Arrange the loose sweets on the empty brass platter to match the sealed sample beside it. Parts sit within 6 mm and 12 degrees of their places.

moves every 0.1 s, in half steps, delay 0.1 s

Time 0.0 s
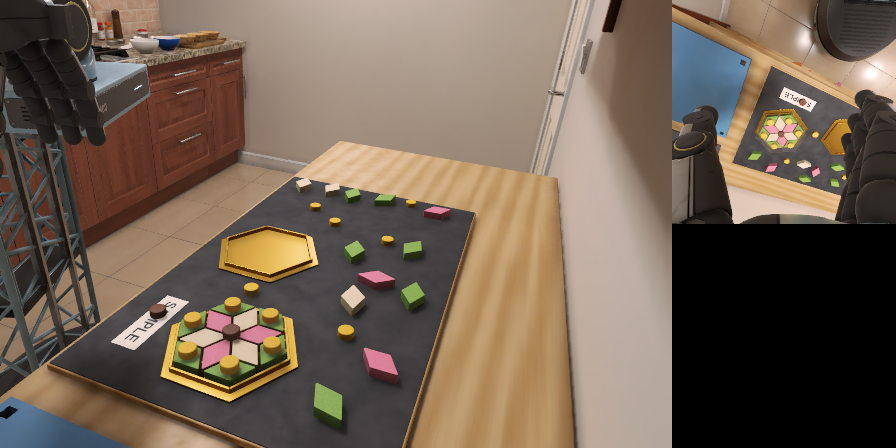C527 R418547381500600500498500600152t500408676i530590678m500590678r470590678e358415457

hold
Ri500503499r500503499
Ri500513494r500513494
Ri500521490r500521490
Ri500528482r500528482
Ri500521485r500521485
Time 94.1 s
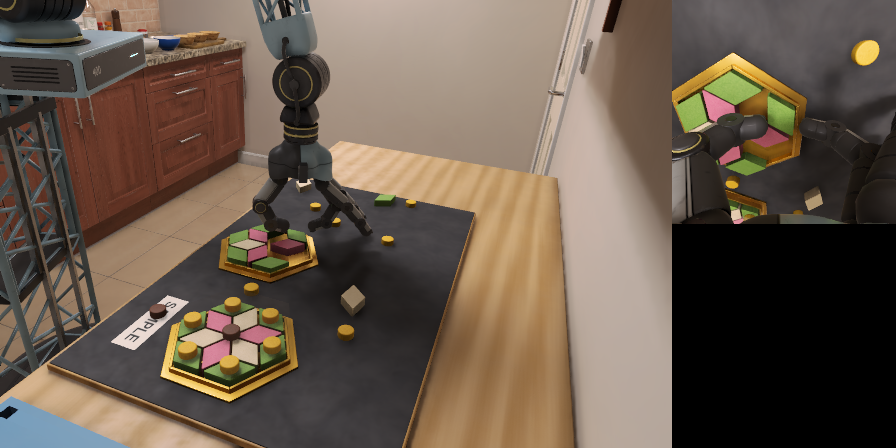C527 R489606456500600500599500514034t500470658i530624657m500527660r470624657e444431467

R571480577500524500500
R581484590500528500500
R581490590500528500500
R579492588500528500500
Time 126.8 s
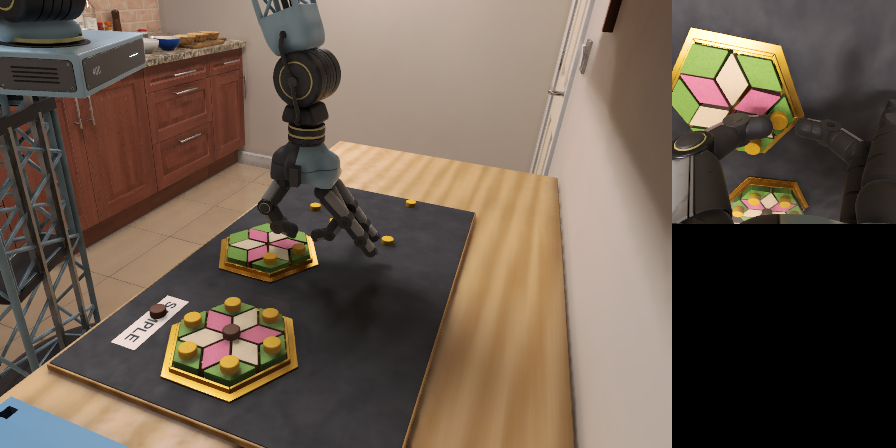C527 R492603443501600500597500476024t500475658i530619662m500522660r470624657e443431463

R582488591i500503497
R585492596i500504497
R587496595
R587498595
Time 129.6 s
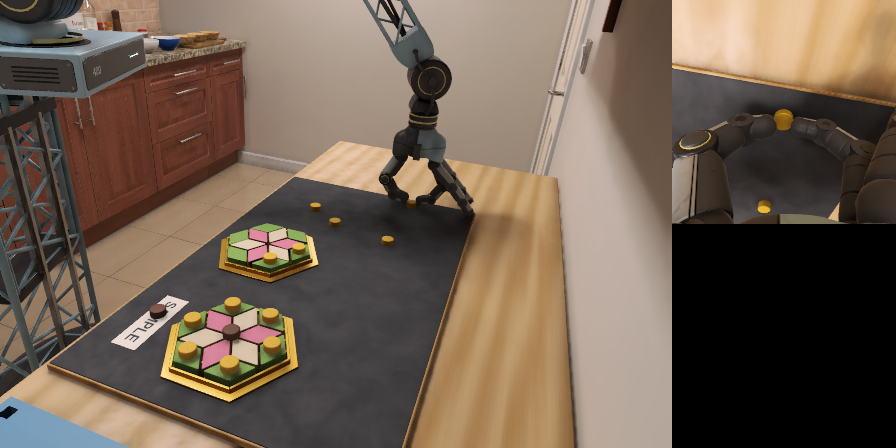C527 R549612505500600500597500476015t500480659i530624658m500517661r470624657e471458507

Ri500495504m500497497r500493506
Ri500495504r500492506
R500498500i500498501r500492506
R500492500
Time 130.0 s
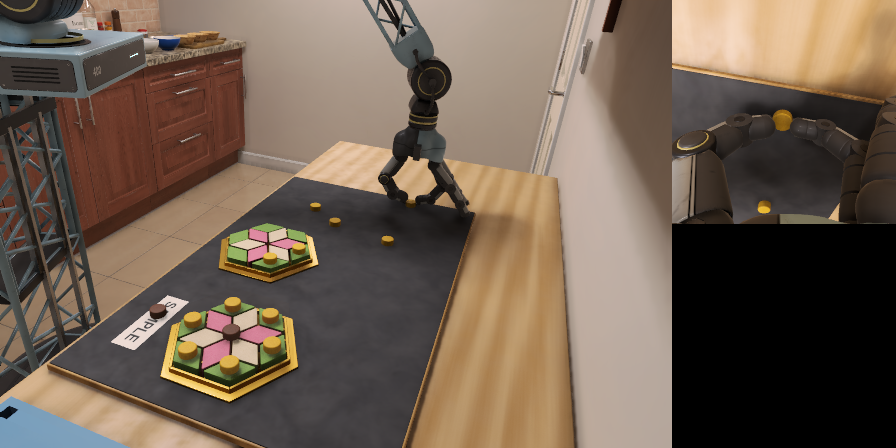C527 R549612505500600500597500476015t500478658i530615665m500517659r470617663e471458507

R496480498t500502499i500502498m500498500r500495504
R494466495
R485458486
R475458479
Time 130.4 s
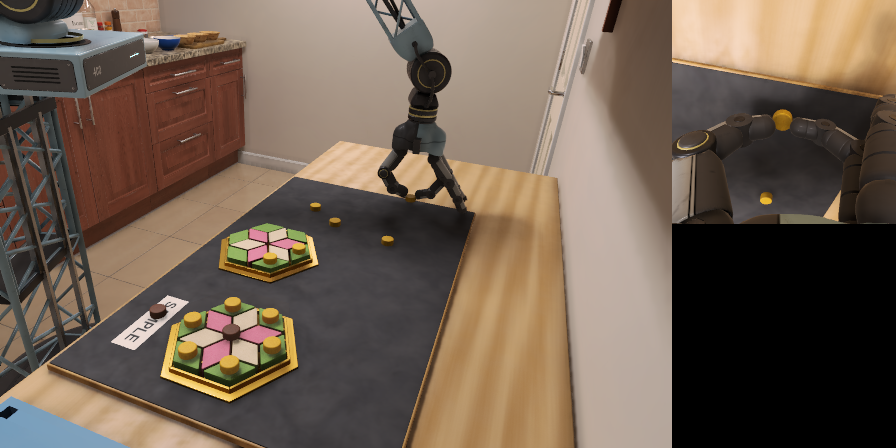C527 R548607505500600500597500476015t500479658i530611668m500517660r470612667e469455506

R450464459
R421472436
R400478417
R393482415
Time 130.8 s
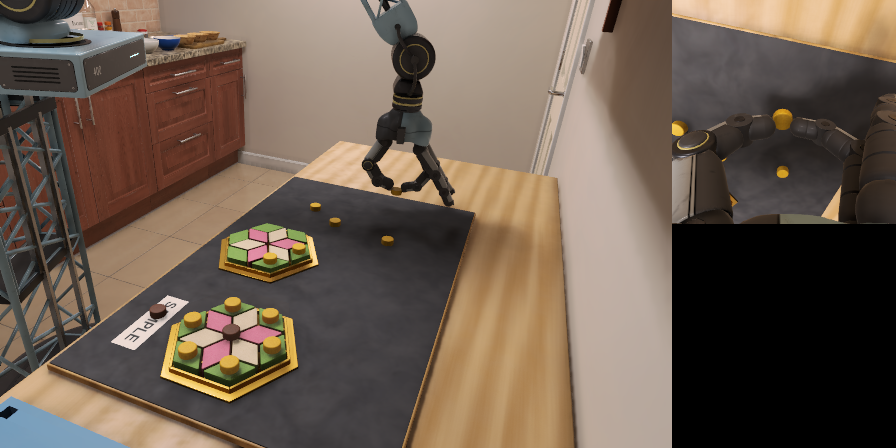C527 R536600495501600500597499476015t500479658i530611668m500517660r470611668e463444502

R393486415
R394490417
R394494414
R394500414
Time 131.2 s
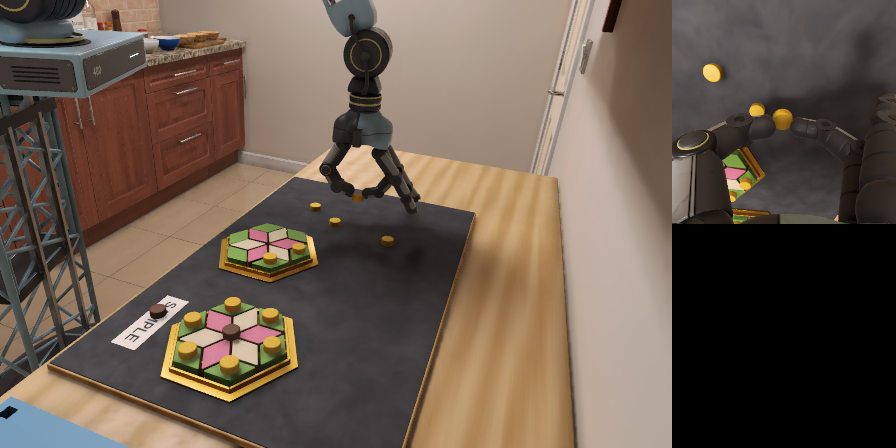C527 R514598477501600500597499476015t500479658i530611668m500517660r470611668e453433490

R398504419
R404508424
R419512438
R441520454
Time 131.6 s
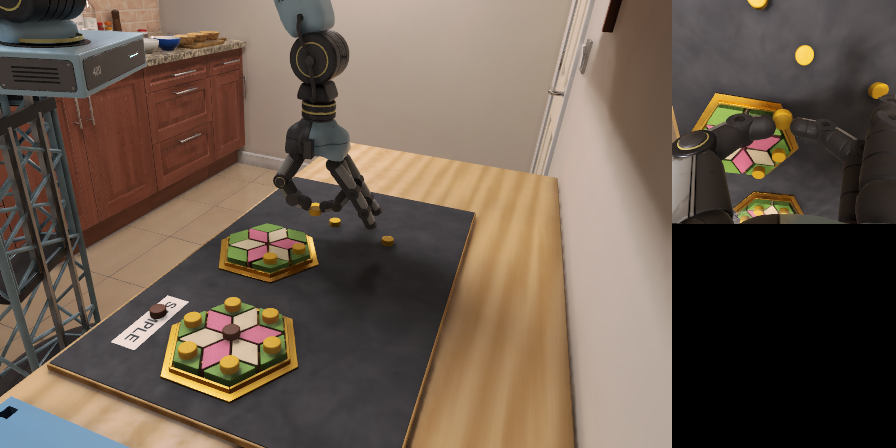C527 R493599460501600500597499476015t500479658i530611668m500517660r470611668e445427477

R465520473
hold
R498500497
hold
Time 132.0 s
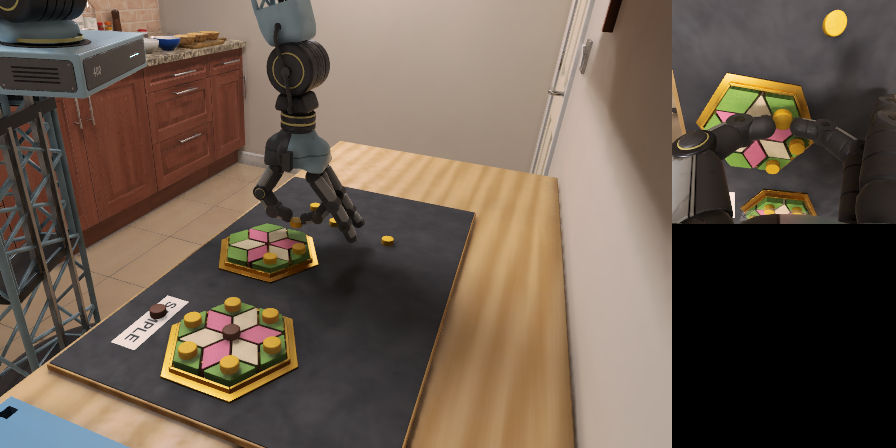C527 R487602455501600500597500476015t500479658i530611668m500517660r470611668e443427471

hold
hold
R502514499
R502524496
R500524497
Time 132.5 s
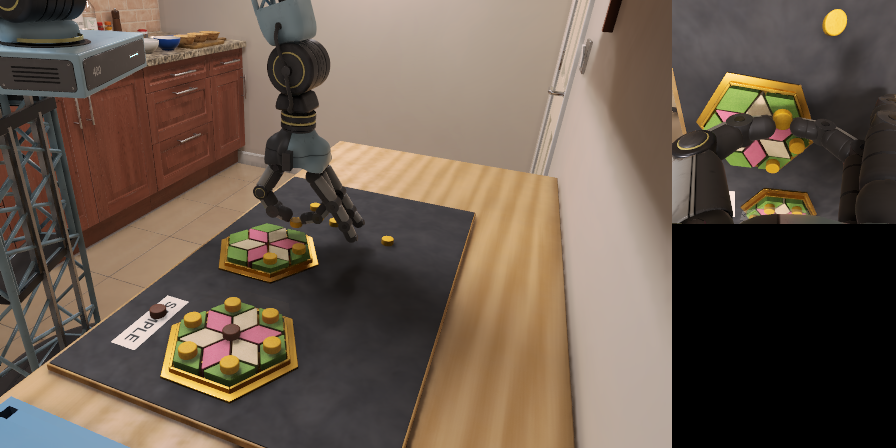C527 R487603455500600500597500476015t500479658i530611668m500517660r470611668e443428471

R500516500i500505497
R498508501t500501500i500502499m500499500
R500506500t500499500i500499500m500501500
Ri500498501
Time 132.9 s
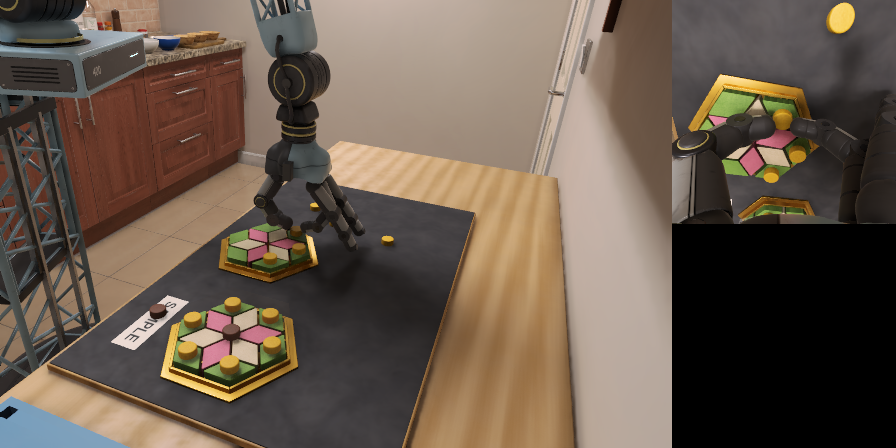C527 R487606455500600500597500476015t500479658i530613667m500517660r470611668e445431470

Rt500498500i500497502m500502500
Rt500496500i500505496m500505500r500505496
Rt500497500i500509493m500505500r500509493
Ri500511491r500511492
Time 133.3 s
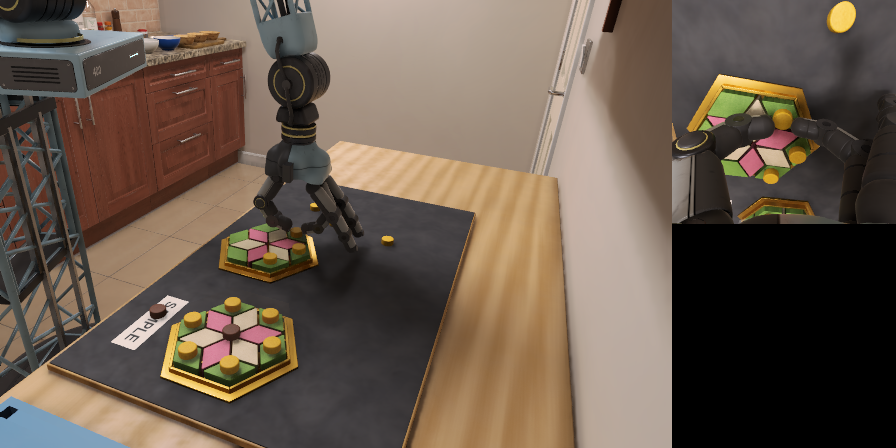C527 R487607455500600500597500476018t500477658i530611668m500519660r470612667e446431470

Ri500509493r500509493
R500498500i500506495
R500490500i500504497r500503498
R502480503
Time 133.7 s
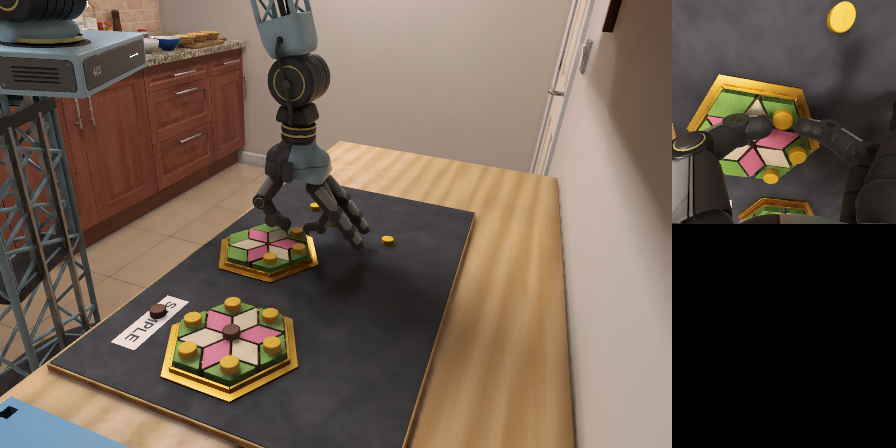C527 R487607455500600500597500476024t500475658i530623659m500522660r470623659e446431470

R512480516498496501500r500501499
R525486531498490501500
R545494554500482500500
R559498571500476500500r500503497
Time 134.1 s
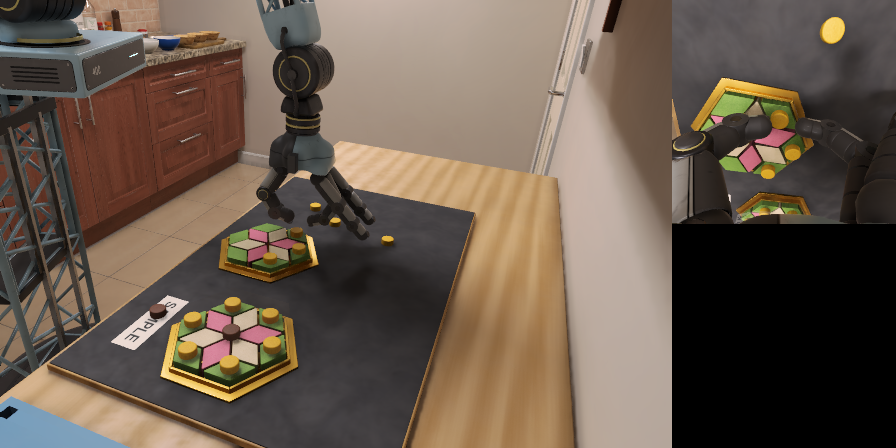C527 R490603458500600499598500479024t500475658i530625657m500522660r470623659e445429474

R563502575500474500500r500503497
R559508571500476500500
R545514551500482500500
R528516534500490500500
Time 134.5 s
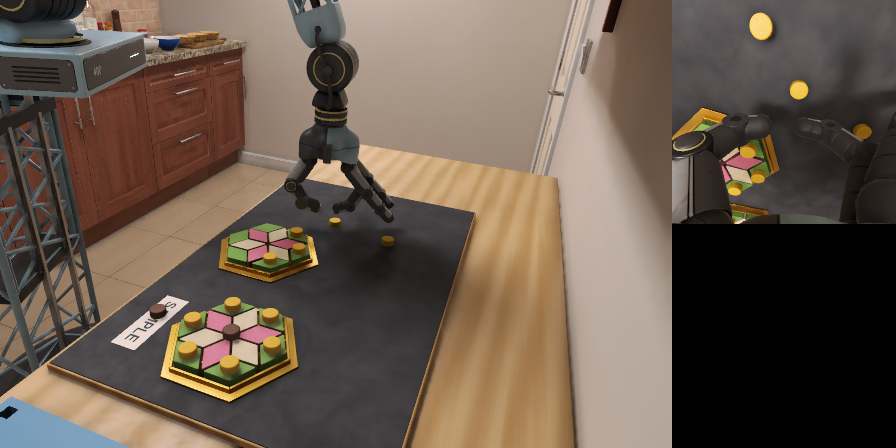C527 R502604472500600499600500496025t500475658i530625657m500522660r470622659e450432482

R514510519r500504496
R506502505502498499500
R500500500
hold
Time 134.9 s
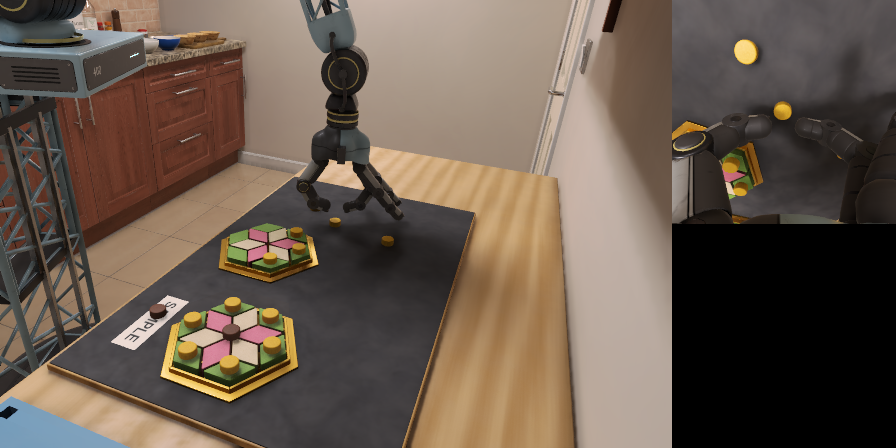C527 R506606477500600500600500501025t500475658i530625657m500523660r470622659e453434485

R500504500
R500514500
R499528498
R499530498
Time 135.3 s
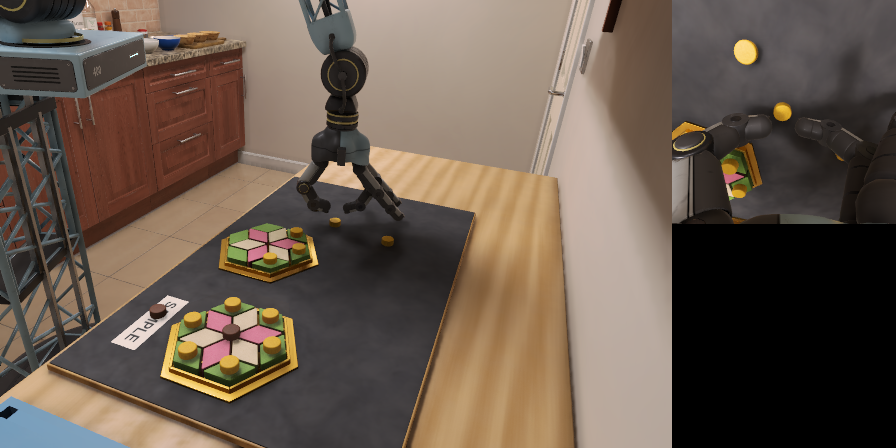C527 R506607477500600500600500501025t500475658i530625657m500523660r470622659e454435484

R500522500t500502500m500498500r500503498
R500512500t500505500m500495500
Rt500505500
R500502500t500504500m500495500
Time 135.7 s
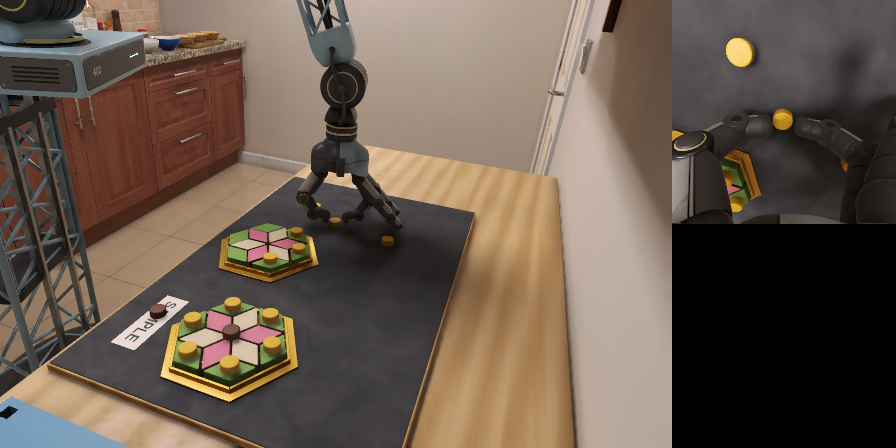C527 R506612477500600500600500501022t500476658i530625657m500521660r470623658e457439484

Rt500504500m500495500
Rt500499499m500499499
Rt500500499i500498502m500497498r500496503
Ri500495504r500493506
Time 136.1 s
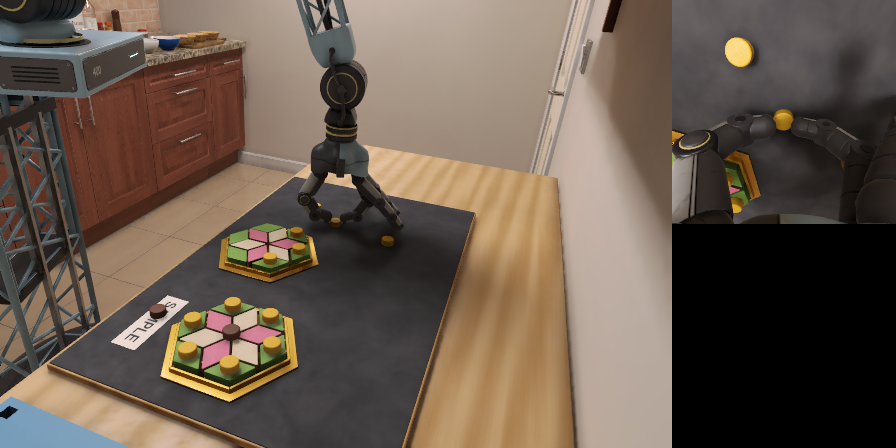C527 R506612477500600500600500501015t500479659i530625657m500518661r470625657e457439484

Rt500502499i500494505m500496499r500493506
Ri500495504r500494505
R500494500i500494505m500497499r500493505
R497486500i500494504r500494505
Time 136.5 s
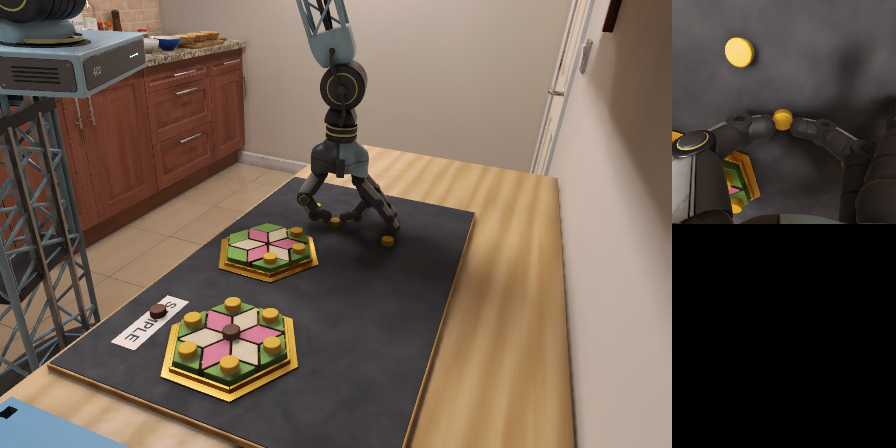C527 R506612477500600500600500501015t500478658i530619662m500517660r470618663e457439484

R496474498r500495504
R489464495499498498500
R477460489500494500500i500497502r500500499
R457462479500490500500
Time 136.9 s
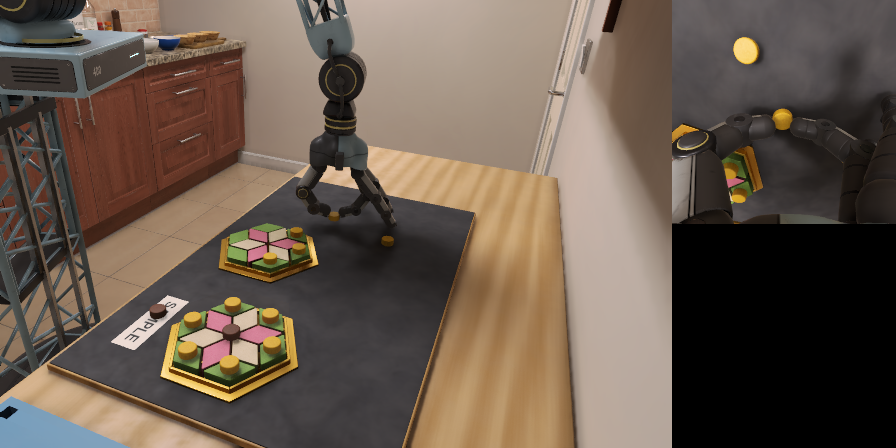C527 R505607477500600500600500502015t500478658i530613666m500517660r470612667e454435484

R427470462500484500500r500499500
R398480449500478500500
R388488446501474502500
R396496450501476502500
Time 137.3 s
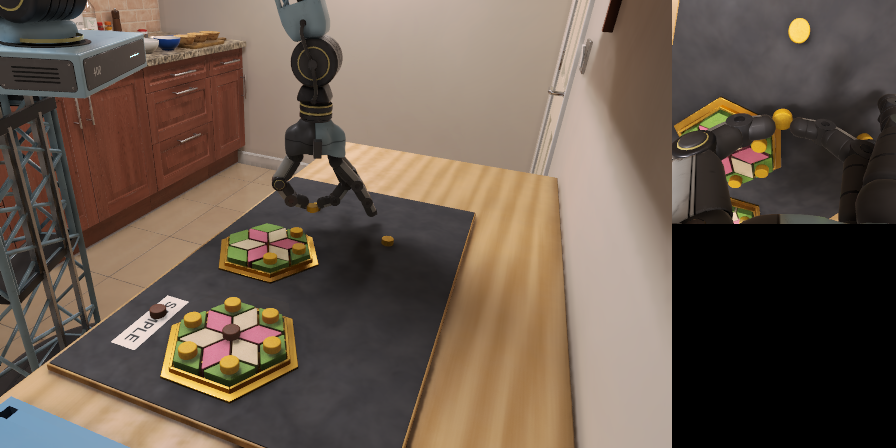C527 R491601470501600499599499513015t500478658i530611668m500517660r470611667e444426478

R423506462500482503500
R449512475498488501500
R476510488
hold
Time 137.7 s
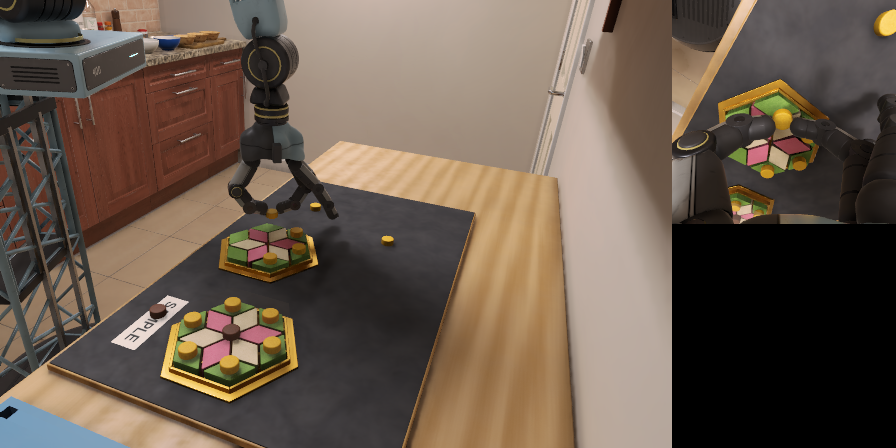C527 R474602461501600500596499527015t500478658i530610668m500517660r470610668e438423470

R499500498
hold
R500502500501500502500
R500512500
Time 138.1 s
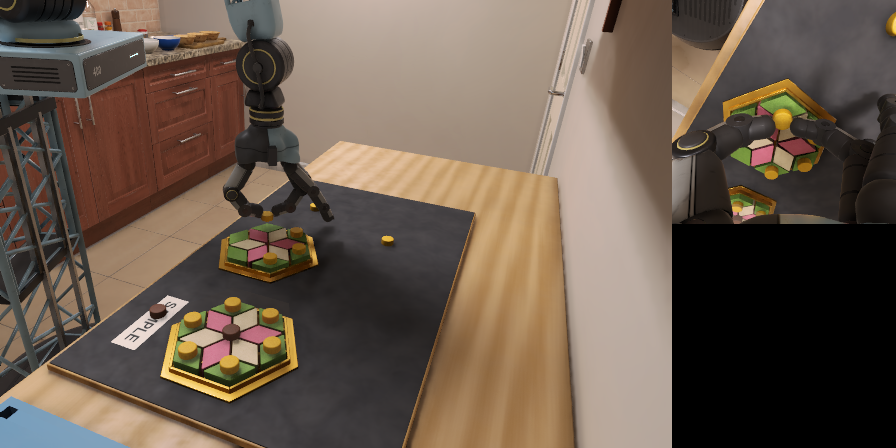C527 R473602461500600499596500527015t500478658i530610668m500517660r470610668e438423469

R500522500
R500522500
R500514500t500502499m500498499
R498508501t500501500m500499500
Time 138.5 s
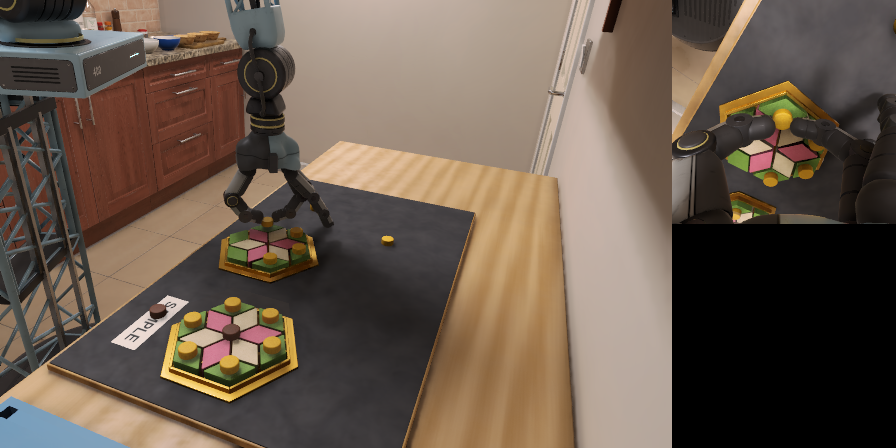C527 R473606461500600500596500527015t500478658i530610668m500517660r470610668e440426468

R500506500t500499500m500501500
hold
Rt500498500m500502500
Rt500498500i500501499m500502500r500501499
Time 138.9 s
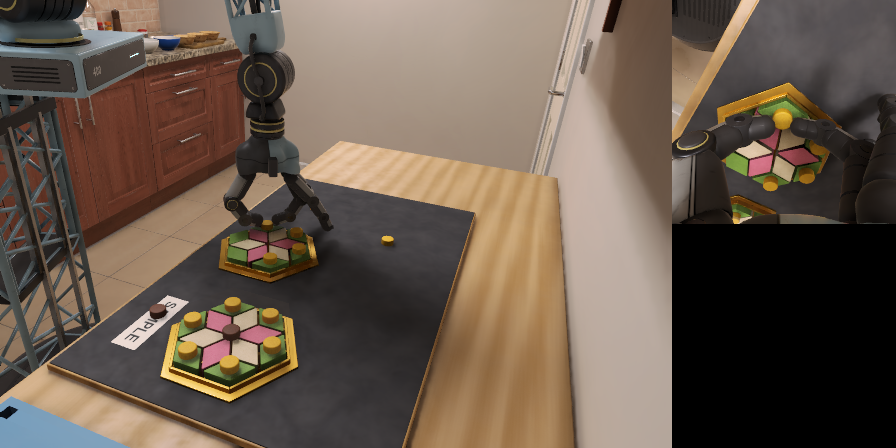C527 R473607461500600500596500527016t500478658i530610668m500517660r470610668e441427468

Rt500496500i500507495m500505500r500507495
Rt500498500i500511492r500510493
Ri500511492r500511492
R500498500i500508494r500508494
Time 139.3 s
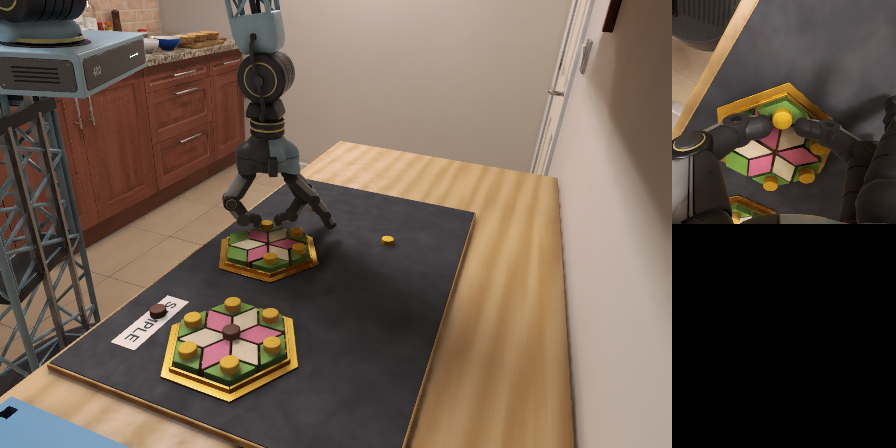C527 R473607461500600500596500527023t500475658i530618663m500522660r470618663e441427468

R500488500i500504496r500505496
R501480504500502500500i500502498
R510478517500510500500r500501499
R520482535500522500500i500505496
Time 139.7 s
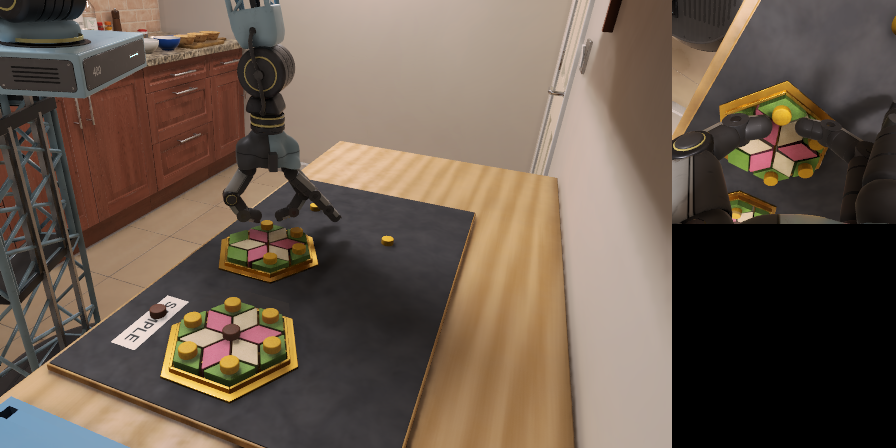C527 R473604461500600500597500526024t500475658i530621660m500522660r470624658e440426468

R540488558500540500500
R552494578500552500500i500504496
R559498588500558500500i500501499
R559502591500558500500
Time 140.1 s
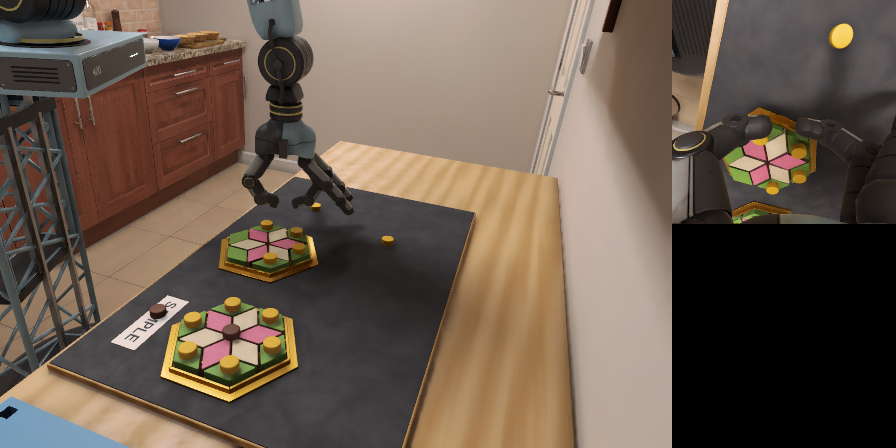C527 R482602474500600500600500496024t500475658i530625657m500522660r470624657e443424480

R554506584500556500500
R550510575499550498500
R537514557499538498500
R526516538500524500500
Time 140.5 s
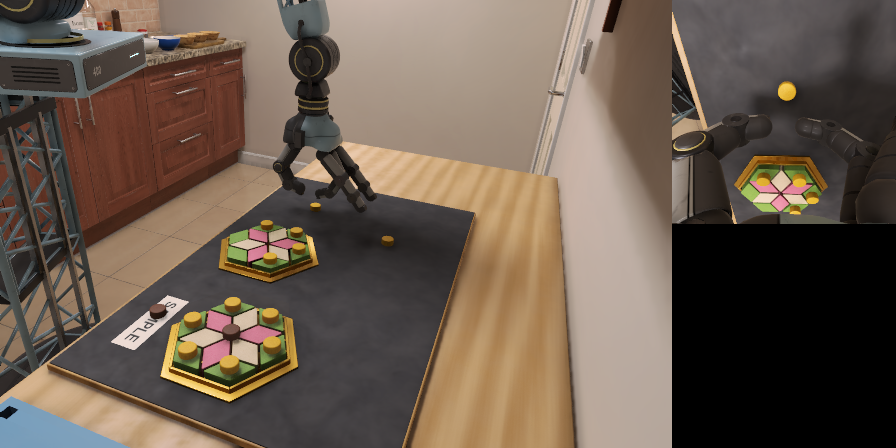C527 R493604491500600500591500458024t500475658i530625657m500522660r470624657e450427498

R513512518502512499500
hold
hold
hold
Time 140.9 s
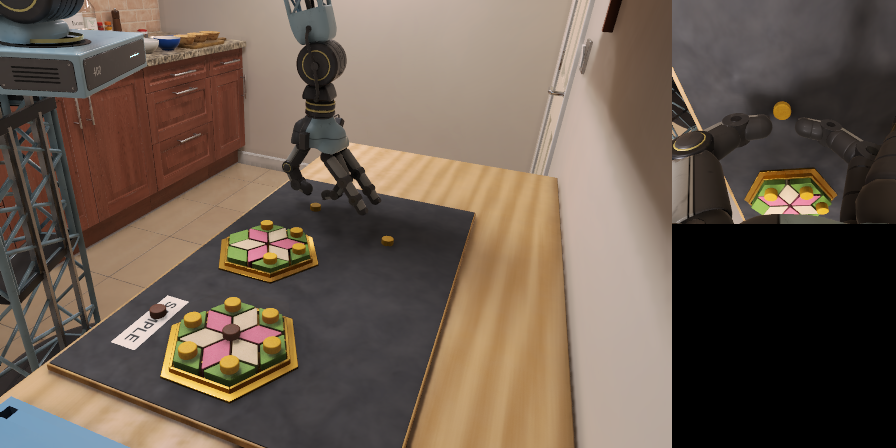C527 R495606494500600500587500451024t500475658i530625657m500522660r470624657e453430503

R498514501
R498528501
R498530501
R500522500t500502500m500498500
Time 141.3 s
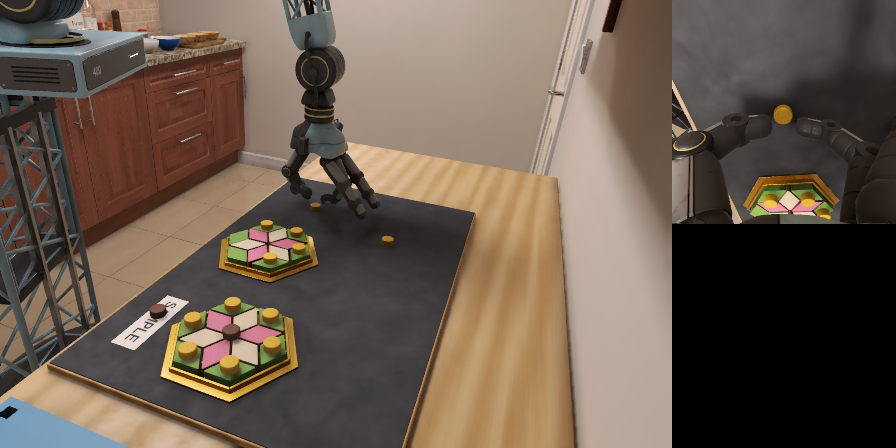C527 R495609495500600500587500451024t500475658i530625657m500522660r470624657e454432503

R500512500t500505500m500495500
R500506500t500505500
R500504500t500504500m500495500
Rt500504500m500494500
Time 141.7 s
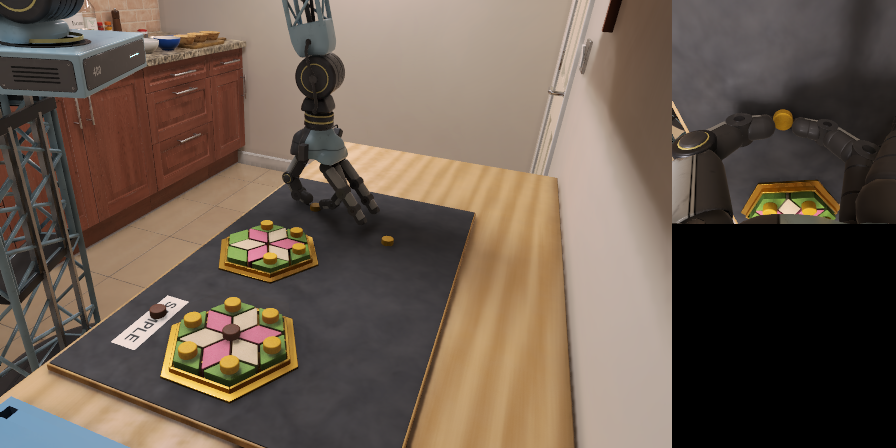C527 R495612495500600500587500451016t500479658i530625657m500518660r470624657e456434502

Rt500498500m500499500
R500500500t500500498i500497503m500497498r500498502
Ri500494505r500493506
Rt500503498i500493506m500496498
Rt500503499r500493505
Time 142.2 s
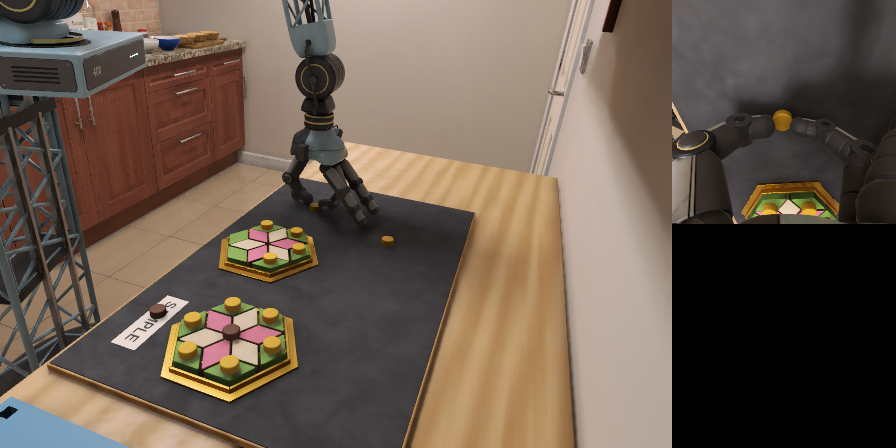C527 R495612495500600500587500451015t500478658i530623659m500517660r470623659e456434502

R500494500i500494504r500495504
R499486498498500501500i500495504r500495504
R498472497498502501500i500495503r500495504
R495462494500506500500i500495503r500497502
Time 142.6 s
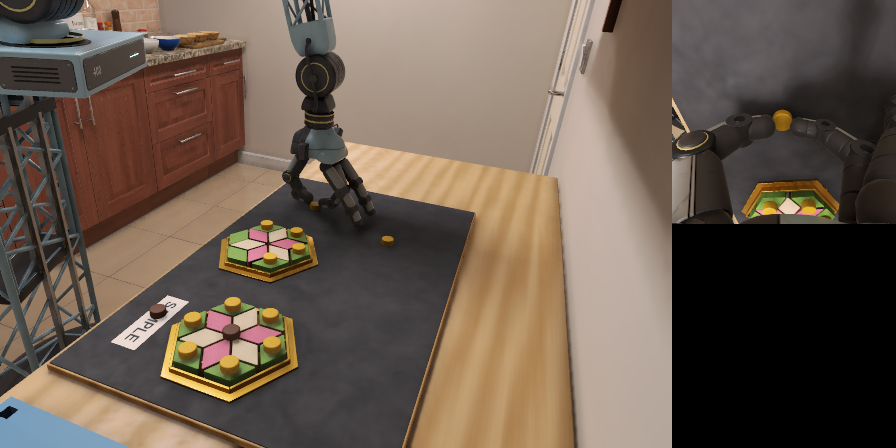C527 R495611494500600500587500451015t500478658i530615665m500517660r470615665e455433503

R487456482500516500500
R474458467500528500500
R457468445500548500500r500499501
R438480422500566500500
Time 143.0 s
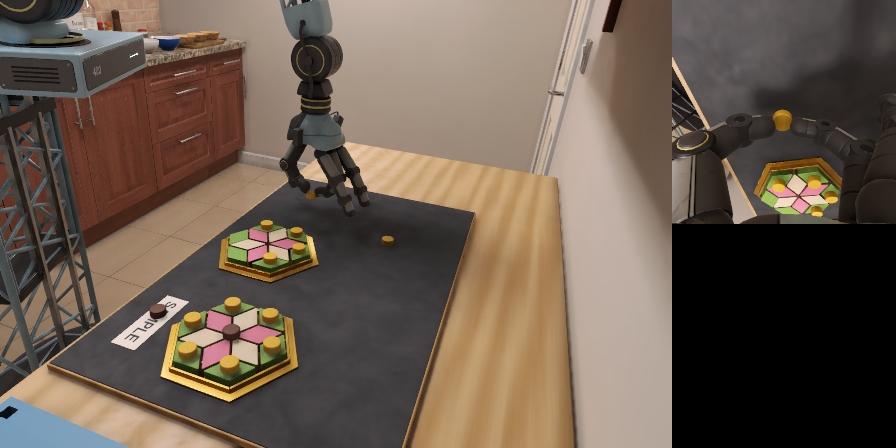C527 R492603491500600500581500442015t500478658i530610668m500517660r470612667e450427503

R428488409500576500500
R428490409500578500500r500500499
R429494410500578500500
R429496410500576500500
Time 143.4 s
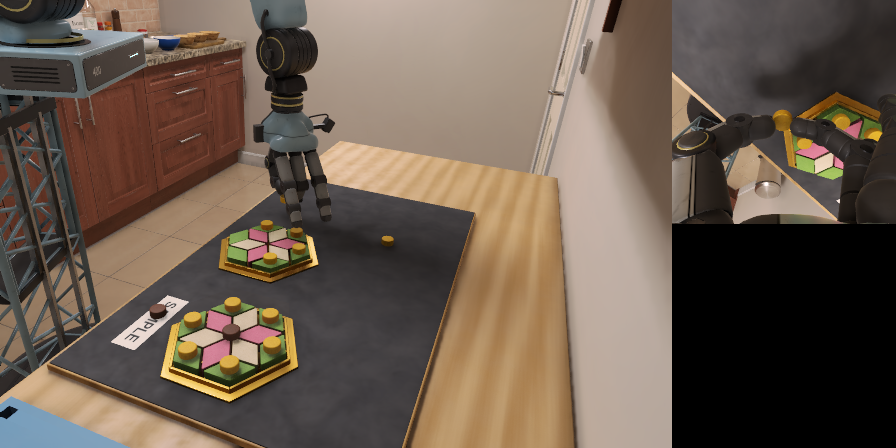C527 R478599474500600500542500409015t500478658i530610668m500517660r470611668e444422494

R432500414498572501500r500499500
R439506423498564501500
R453514443498550501500
R469518461500534500500
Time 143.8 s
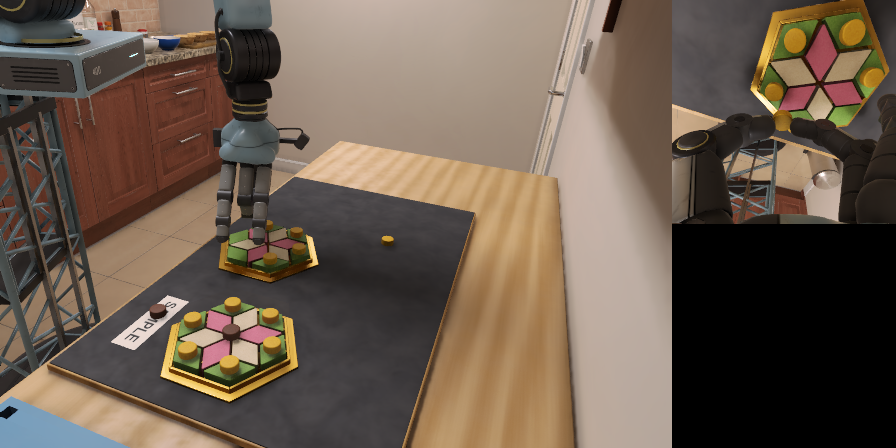C527 R465599456500600500491500400015t500478658i530610668m500517660r470610667e440421483

R486514481500516500500
hold
R500500500
hold
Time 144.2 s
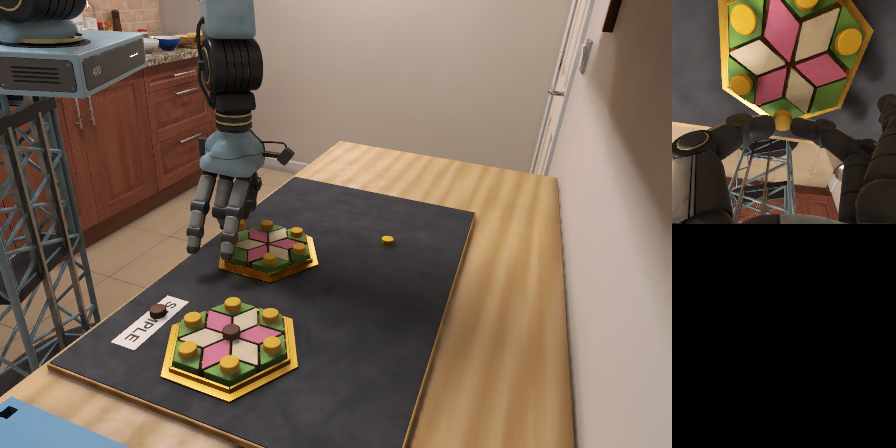C527 R461602451500600500476500403015t500478658i530610668m500517660r470610668e440422477

hold
hold
R501512502
R500524500
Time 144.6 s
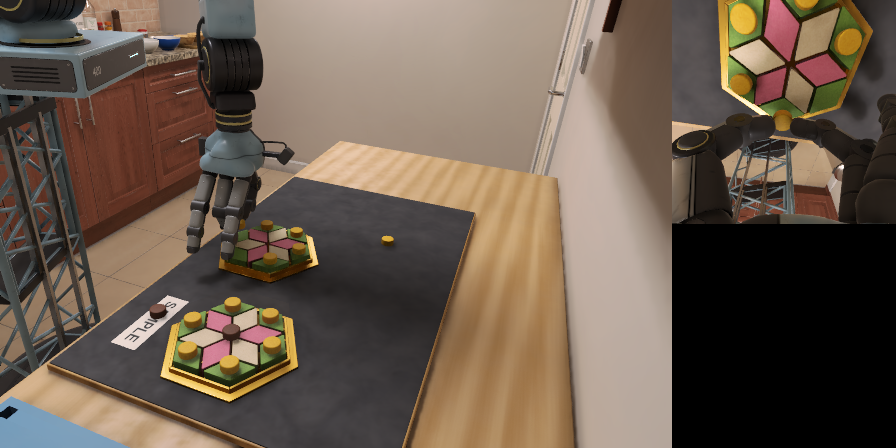C527 R460602451500600500476500403015t500478658i530610668m500517660r470610668e440422477

R499526498
R500516500t500502499m500497499r500501500
R498508501t500501500m500499500r500501500
R498506501t500499500m500501500r500499500
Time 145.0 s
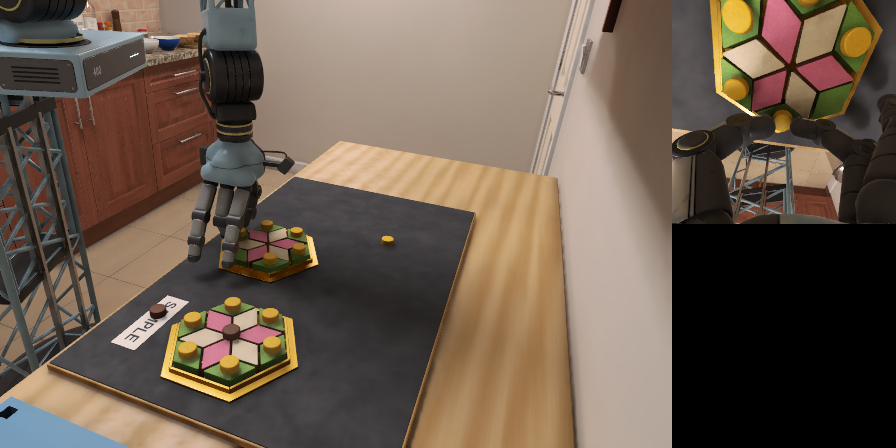C527 R461606451500600500476500403015t500478658i530610668m500517660r470610668e442426474

Rr500499500
Rt500498500m500502500
Rt500498500i500502499m500503500r500502499
Rt500497500i500508495m500505500r500508495
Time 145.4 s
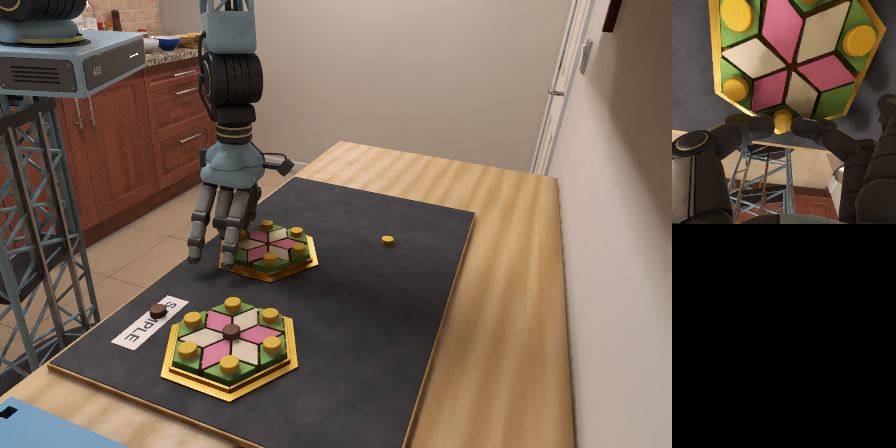C527 R460607451500600500476500403017t500477658i530610668m500518660r470609668e442426474

Rt500498500i500510493r500511492
Ri500510492r500511492
R500498500i500507494
R500490500i500505496r500505497
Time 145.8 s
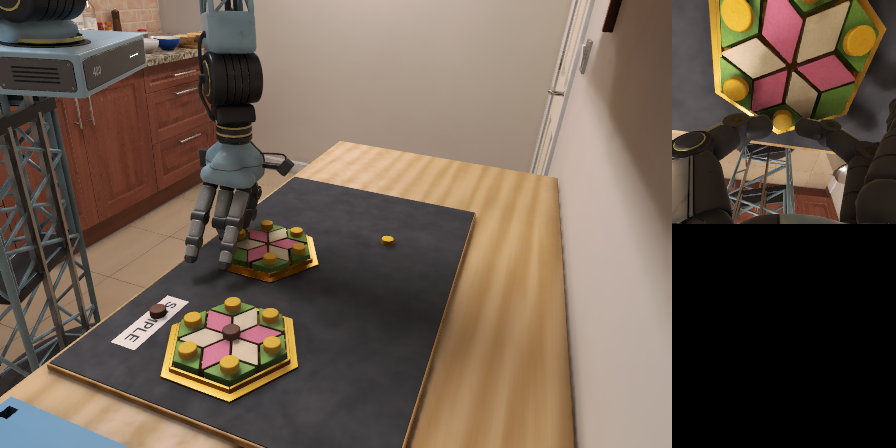C527 R460607451500600500476500403024t500475658i530620660m500522660r470620660e442426474

R499480496r500503498
R493474480i500501499
R482476459501500502500
R471484427
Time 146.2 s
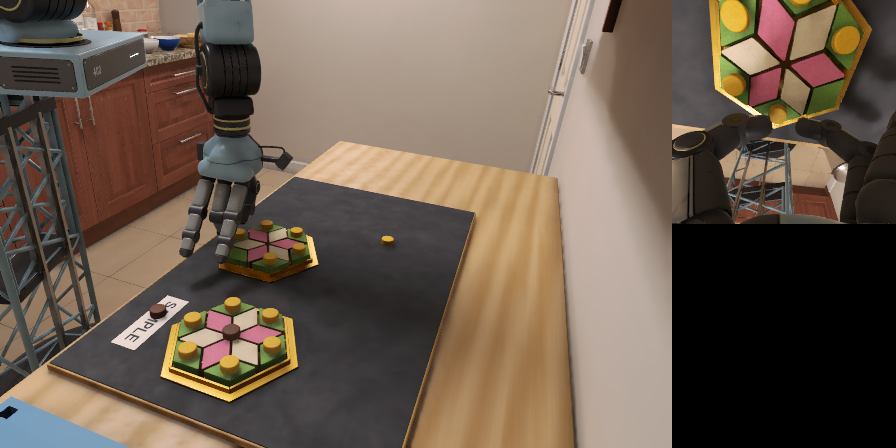C527 R459603448500600500476500403024t500475658i530624658m500522660r470625657e441424475

R461490400i500504497e465498432
R456496389i500503497e461502420
R454498387i500504496e464508424
R455502392i500501499e469512431
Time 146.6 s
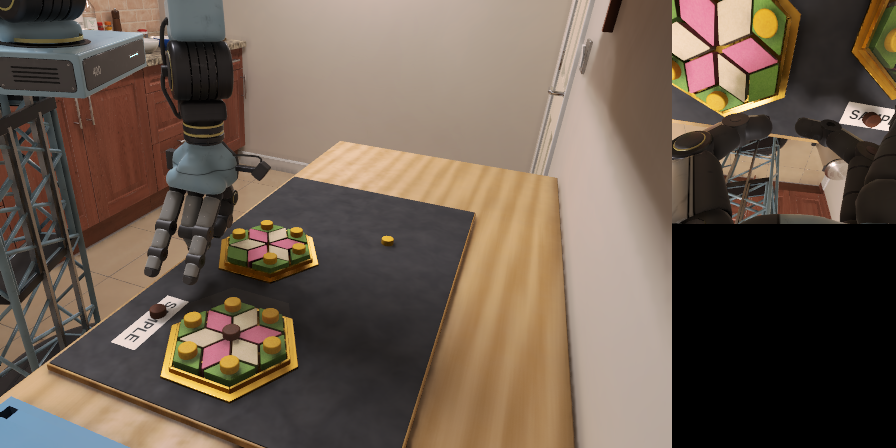C527 R451601428500600500476500403024t500475658i530624658m500522660r470625657e434423463

R457504390e470516433
R457508395e473520436
R460512405e476524441
R471520430e485526449
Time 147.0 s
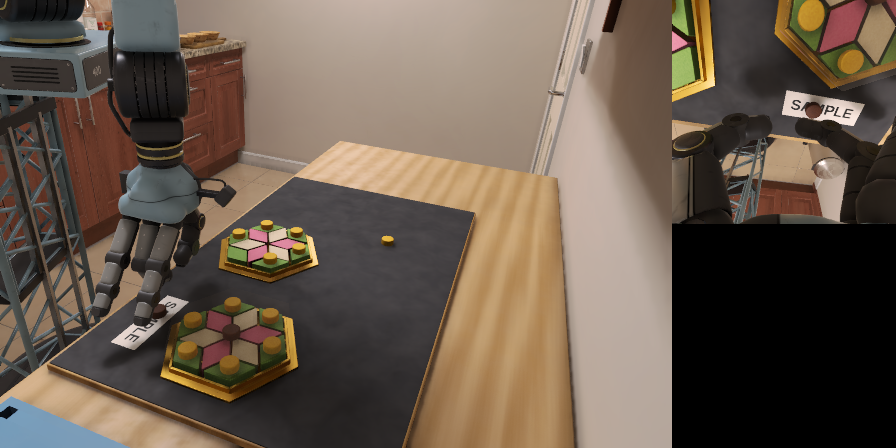C527 R442602406500600501476500403024t500475658i530625657m500523660r470625657e428426449

R482522451e492524462
R491516477e497514480
Re501504494
hold
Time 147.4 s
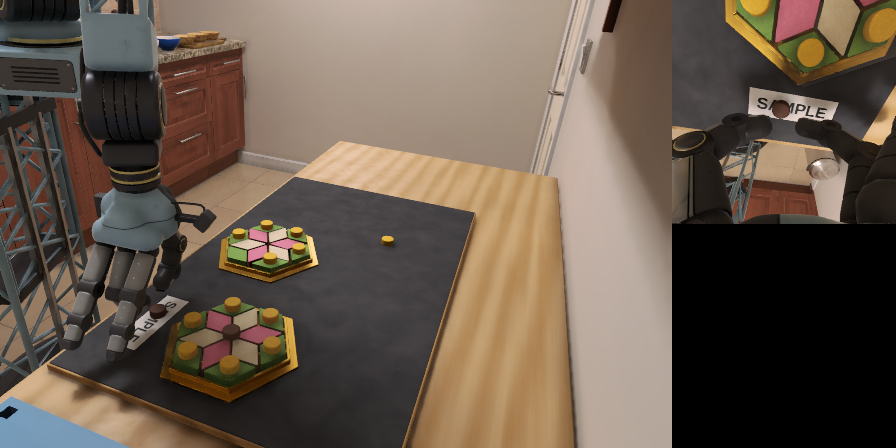C527 R439606397500600501476500403024t500475658i530625657m500523660r470625657e425431440

hold
R504516502
R507528502
R504530502
